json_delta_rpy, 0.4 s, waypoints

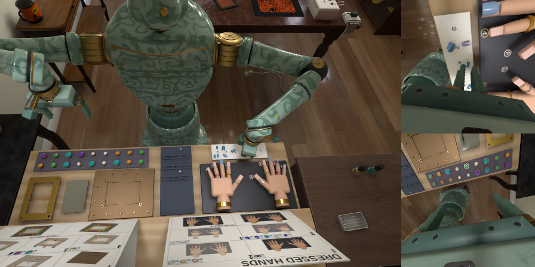R 368 -294 1045, 0 0 -100, 0 -100 0, 110. L 420 319 827, 0 0 -100, 95 -31 0, 14. Base. Camera 783 75 1682, -47 7 -88, 5 100 5

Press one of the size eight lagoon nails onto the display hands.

{"right": {"position": {"x": -0.2, "y": 0.0, "z": 0.1}}, "left": {"position": {"x": -0.6, "y": 1.1, "z": -4.8}, "rotation": {"roll": 0.0, "pitch": 0.1, "yaw": 1.3}}, "base": {"forward": 0.0, "left": -0.1, "turn_left": 0.0}}
